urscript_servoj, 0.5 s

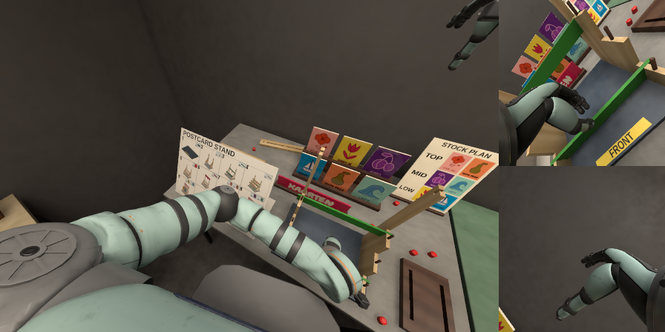R joints 139 74 -119 100 83 -50 82, 588 -245 567, 50 0 -87, 87 0 50, 81, tips 13 -10 103, 20 89 104, 5 90 105. L joints 59 -2 -87 95 54 -116 131, 290 -154 82, 2 3 -100, -97 26 -1, 18, tips 13 -24 105, 20 -54 105, 6 -54 105. Torso joints 332. Base. Head 17 46. Camera 93 21 660, 63 21 -75, 30 -96 -2
servoj([2.4317, 1.2926, -2.0837, 1.7441, 1.4418, -0.8722, 1.4309]) # right
rq_move(0) # right
set_thumb([0.013, -0.010, 0.103]) # right
set_index([0.020, 0.089, 0.104]) # right
set_middle([0.005, 0.090, 0.105]) # right
servoj([1.0243, -0.0419, -1.5192, 1.6641, 0.9381, -2.0159, 2.2871]) # left
rq_move(199) # left
set_thumb([0.013, -0.024, 0.105]) # left
set_index([0.020, -0.054, 0.105]) # left
set_middle([0.006, -0.054, 0.105]) # left
set_torso([0.332])
set_base([0.000, 0.000, 0.0000])
set_head([0.3003, 0.8082])

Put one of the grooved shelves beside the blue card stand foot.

servoj([1.0842, 0.2466, -1.3627, 2.0479, 1.0900, -2.0563, 2.2185]) # left
set_middle([0.006, -0.055, 0.105]) # left
set_base([0.000, 0.000, 0.0003])
set_head([0.2980, 0.8056])
